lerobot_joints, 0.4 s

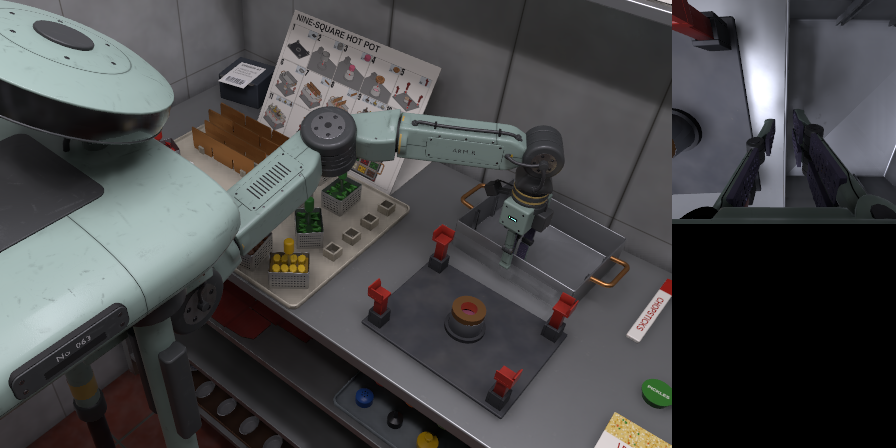R joints -4 106 96 66 -107 -91 34, 778 -310 64, 0 0 -100, 100 -8 0, 22. Torso joints 618. Base. Camera -165 -603 945, 59 45 -66, 64 -77 4
{"j1.pos": -4.0, "j2.pos": 105.9, "j3.pos": 95.8, "j4.pos": 65.9, "j5.pos": -106.7, "j6.pos": -91.3, "j7.pos": 33.5, "grip.pos": 18, "t1.pos": 617.9, "forward.pos": 0.0, "left.pos": 0.0, "turn_left.pos": 0.0}

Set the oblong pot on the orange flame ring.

{"j1.pos": -4.7, "j2.pos": 102.7, "j3.pos": 96.6, "j4.pos": 68.0, "j5.pos": -104.1, "j6.pos": -88.6, "j7.pos": 32.5, "grip.pos": 18, "t1.pos": 618.0, "forward.pos": -0.1, "left.pos": -0.1, "turn_left.pos": 0.0}
